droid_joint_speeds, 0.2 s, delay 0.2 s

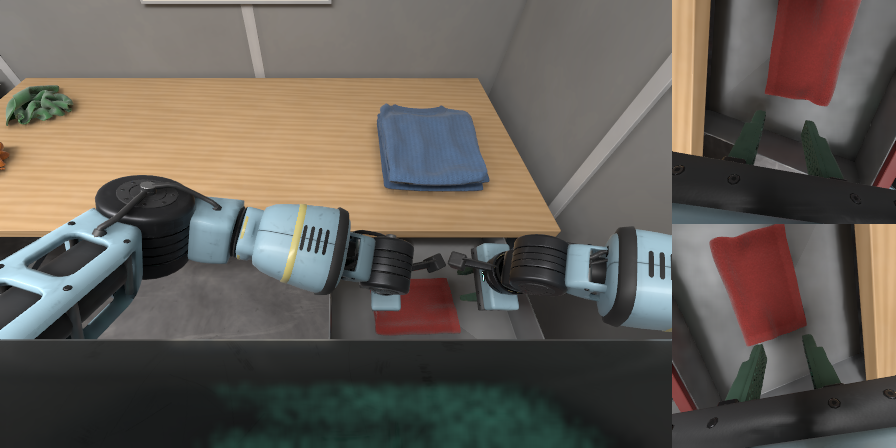R joints 71 61 -99 118 44 -55 -18, 389 -265 849, 34 11 -94, 94 -1 34, 41. L joints 78 0 -107 89 49 -70 10, 389 -96 847, 34 -11 -94, -94 1 -34, 41. Torso joints 516. Base. Head 0 52. Camera 89 0 1433, 62 0 -79, 0 -100 0

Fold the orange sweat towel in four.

[0.09, -0.13, 0.07, 0.14, 0.12, -0.33, 0.15, 0.63, 0.13, 0.27, 0.06, 0.34, 0.15, -0.13, -0.05, 0.63, 0.000, 0.000, 0.000, 0.00, 0.00, 0.00]
